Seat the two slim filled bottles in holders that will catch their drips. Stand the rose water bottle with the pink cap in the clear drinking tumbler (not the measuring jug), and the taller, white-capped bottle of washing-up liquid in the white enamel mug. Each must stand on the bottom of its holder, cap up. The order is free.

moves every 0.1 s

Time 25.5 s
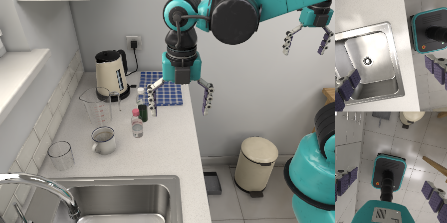C539 R622607468500600500600500503116e672513379 L507606380500600500600500503116e604509351

R501498499 L501498499500500500496
L498502505501498501500
L494509515503494502489
L488517528506490503500
R501499499 L483523539509486504492
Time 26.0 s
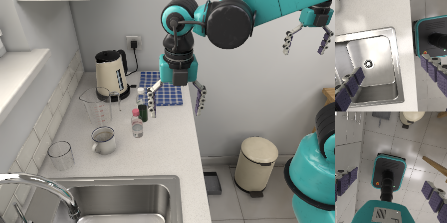C539 R622607468500600500600500503116e672513379 L504610387497600504599502512103e600509352

L479527546510484505500
L478529549511483505493
L478529550511482505500
L478529550511482505492
L478529550511482506500
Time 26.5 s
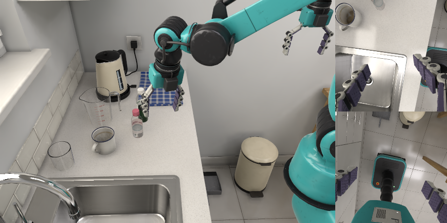C539 R622607468500600500600500503116e672513379 L495623407488598516593505536084e584510359

L477529550511482506492
L477529550511482506500
L477529550511482505493
L478529550511482505500
L478528549511483505495
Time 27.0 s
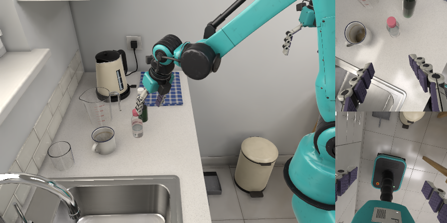C539 R622607468500600500600500503116e672513379 L484637430474593526579505561069e568516371

L479526546510484506500
L481523541509485505500
L485518533508488504500
L489513524506491503500
L494507514504494502500
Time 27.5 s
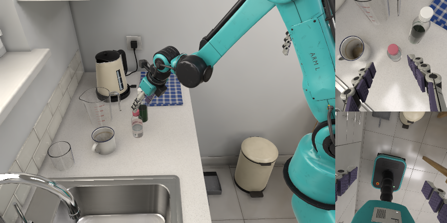C539 R622607468500600500600500503116e672513379 L475648448462587531563501578065e557524383

L498502506502497501497
hold
L501498499
hold
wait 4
L501497498
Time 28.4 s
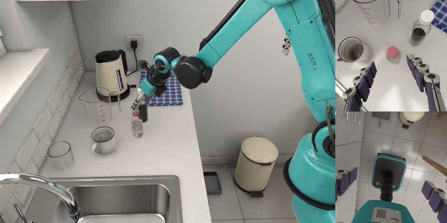C539 R622607468500600500600500503116e672513379 L474649449461587531562500579062e556526385

L502496498
L502496498
hold
hold
L498505502
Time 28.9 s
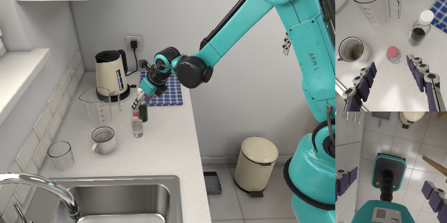C539 R622607468500600500600500503116e672513379 L474648449461587531562500579062e557525384

L494513505
L491519508
L491520509
L491520508
L492519508
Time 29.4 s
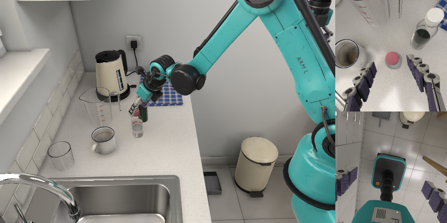C539 R622607468500600500600500503116e672513379 L470658453461587531562500579062e550532390

L493517506
L495513505500501500460
L497508503500501500460
L499502501500500500460
L500499500500500500460
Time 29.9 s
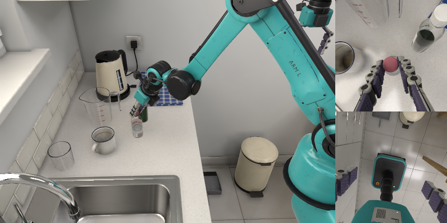C539 R622607468500600500600500503116e672513379 L468663455461587531562500578027e546537393

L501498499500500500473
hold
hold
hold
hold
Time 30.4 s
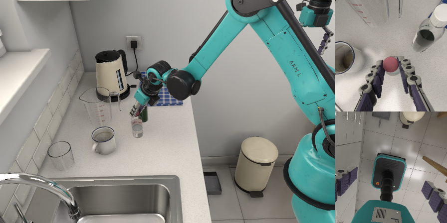C539 R622607468500600500600500503116e672513379 L468663455461587531562500578026e546537393

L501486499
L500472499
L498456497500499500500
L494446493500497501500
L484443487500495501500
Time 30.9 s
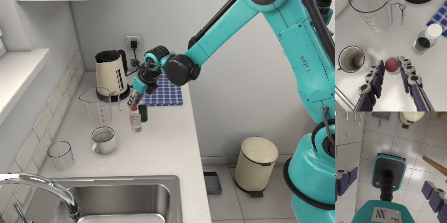C539 R622607468500600500600500503116e672513379 L466648454461587530561500580028e552530388

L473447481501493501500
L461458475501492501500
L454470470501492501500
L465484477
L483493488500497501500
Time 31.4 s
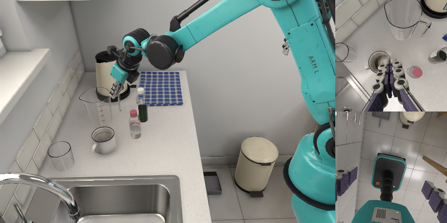C539 R622607468500600500600500503116e672513379 L450634444458587526552500585000e553525380

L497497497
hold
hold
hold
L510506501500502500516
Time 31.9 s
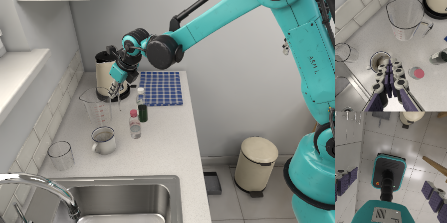C539 R622607468500600500600500503116e672513379 L450633444457587526552500586000e553526380

L521514503500504500540
L535523507500506500540
L542528509500507500540
L541531509500507500530
L534531509500507499500
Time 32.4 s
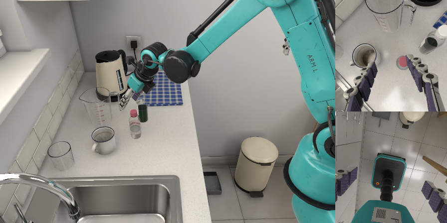C539 R622607468500600500600500503116e672513379 L465646448459586530559501580061e554526383

L522529508
L511528509
L501526509
L495525509
L493522507
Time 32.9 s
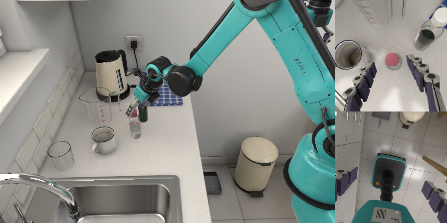C539 R622607468500600500600500503116e672513379 L468658452461587531562500579061e549533390

L493517505
L496509503
hold
hold
L501498499500500500460
